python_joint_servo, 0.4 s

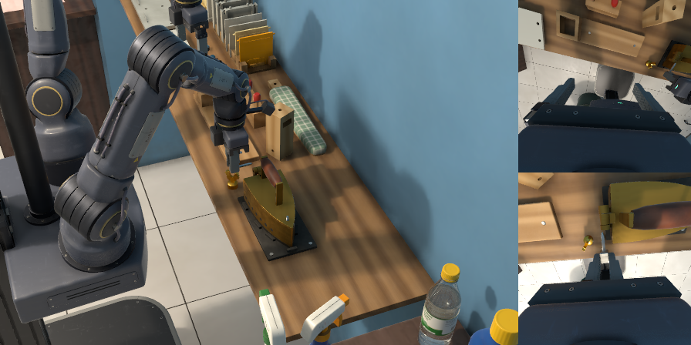R joints -29 34 -2 107 -23 50 45, 404 -52 930, 0 -1 -100, -4 -100 1, 15. L joints -21 9 -6 97 -19 80 25, 400 200 1103, 0 0 -100, 11 -99 0, 110. Torso joints 508. Base. Camera -12 -1250 2018, 28 70 -66, 93 -38 -1
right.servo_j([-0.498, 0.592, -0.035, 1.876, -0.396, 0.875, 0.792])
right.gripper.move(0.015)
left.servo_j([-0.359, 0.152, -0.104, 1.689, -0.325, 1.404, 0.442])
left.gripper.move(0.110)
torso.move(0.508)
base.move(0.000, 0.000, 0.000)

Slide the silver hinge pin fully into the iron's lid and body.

right.servo_j([-0.483, 0.607, -0.044, 1.926, -0.405, 0.810, 0.794])
right.gripper.move(0.000)
left.servo_j([-0.359, 0.151, -0.104, 1.690, -0.326, 1.403, 0.443])
